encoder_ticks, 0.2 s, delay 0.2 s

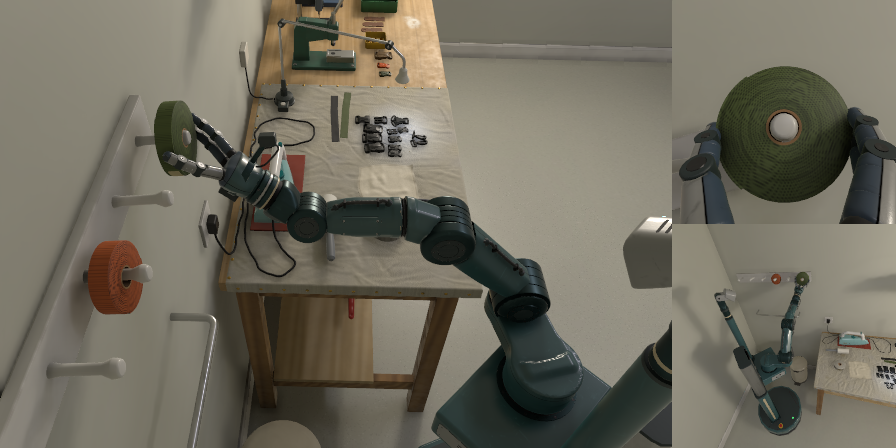R joints 30 -76 36 55 17 -36 87, 615 316 645, 70 46 55, 67 -70 -26, 104, tips 0 -60 123, 10 58 124, -10 59 124. Torso joints 762. Camera -14 608 1217, 47 -46 -76, -69 -72 1
2395,1180,2452,2678,2247,1636,3040,104,0,-60,123,10,58,124,-10,59,124,762

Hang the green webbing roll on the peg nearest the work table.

2327,1256,2498,2617,2243,1652,3044,89,0,-35,128,10,32,127,-10,31,127,762
